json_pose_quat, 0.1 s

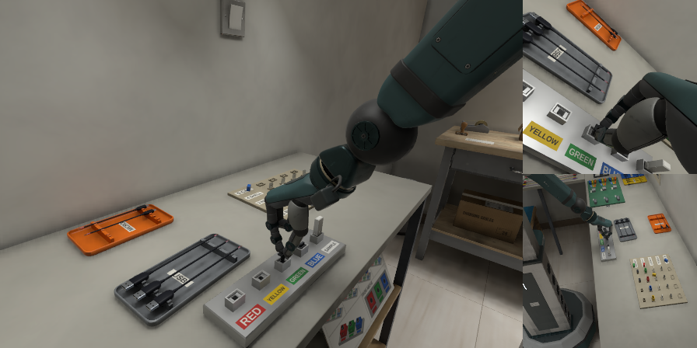R 18 -458 57, 0 0 -100, -13 -99 0, 0, tips 15 39 124, 16 55 125, 7 44 66. Base. Camera 360 -241 328, -74 -58 -35, -63 77 5
{"arm": {"position": [0.018, -0.458, 0.057], "rotation": [0.001, -0.998, 0.063, -0.001], "gripper": 0.000, "thumb": [0.015, 0.039, 0.124], "index": [0.016, 0.055, 0.125], "middle": [0.007, 0.044, 0.066]}, "base": [0.000, 0.000, 0.000]}

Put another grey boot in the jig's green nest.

{"arm": {"position": [0.018, -0.457, 0.055], "rotation": [-0.016, -0.998, 0.063, 0.000], "thumb": [0.016, 0.044, 0.122], "index": [0.017, 0.051, 0.123], "middle": [0.006, 0.044, 0.067]}}
